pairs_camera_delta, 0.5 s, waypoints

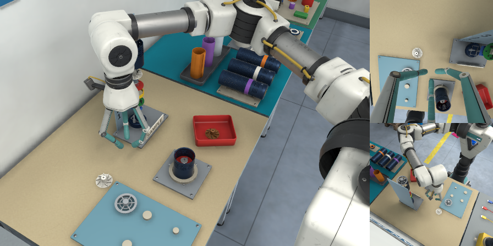R -153 49 852, -4 70 72, 77 -43 46, 24, tips 0 -19 199, 16 9 200, -16 9 199. Camera 785, 6 -69 -72

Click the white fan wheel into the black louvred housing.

position x=-70 y=+70 z=+13 rotation rx=+0.1 ry=-1.8 rz=-1.2 grip=+1 thumb thumb_x=+0 thumb_y=+0 thumb_z=+0 index index_x=+0 index_y=+0 index_z=+0 middle middle_x=+0 middle_y=+0 middle_z=+0
